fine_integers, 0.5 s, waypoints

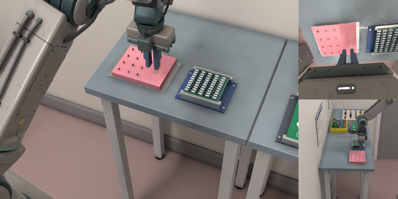R 600 -4 864, 0 0 -100, 15 -99 0, 13. Camera -48 -481 1651, 52 40 -76, 56 -83 -5
59995,-393,86400,31279,2428,-27,1258

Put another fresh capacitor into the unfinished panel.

58310,3378,83523,31317,2429,-54,1258
